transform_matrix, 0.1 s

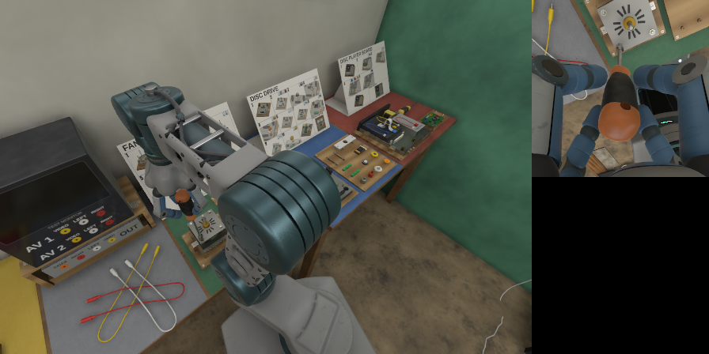R 394 194 1090, 0 0 -100, -79 -62 0, 42, tips 0 -31 157, 30 0 157, 0 31 158, -31 0 157. Base. Camera 13 134 1562, 62 -24 -75, -37 -93 0
matrix: 0.616 -0.788 -0.003 0.394 -0.788 -0.616 -0.004 0.194 0.001 0.005 -1.000 1.090; gripper: 0.042; thumb: 0.000 -0.031 0.157; index: 0.030 0.000 0.157; middle: 0.000 0.031 0.158; ring: -0.031 0.000 0.157
base: 0.000 0.000 0.000

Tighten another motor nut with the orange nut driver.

matrix: 0.819 -0.574 0.000 0.395 -0.574 -0.819 0.004 0.194 -0.002 -0.003 -1.000 1.090; gripper: 0.043; thumb: 0.000 -0.030 0.157
